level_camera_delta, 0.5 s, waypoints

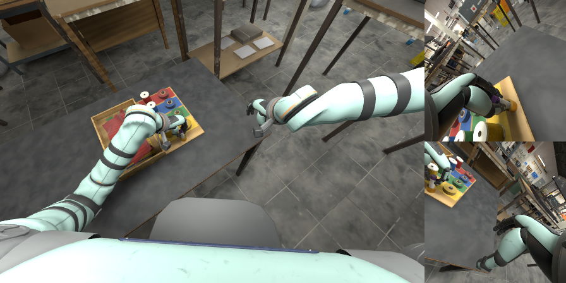R 133 420 279, 0 100 0, -27 0 96, 65, tips 13 0 105, 18 78 106, 4 78 106. L -123 519 297, 0 100 0, -61 0 -79, 7, tips 13 -27 104, 18 -48 105, 4 -44 106. Base. Camera 582, -1 90 44, 100 1 0

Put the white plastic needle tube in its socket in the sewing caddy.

R500500500500500500501t500499500i500500500m500500500 L500505500500500500493t501489496i499508497m500503499 B500500500
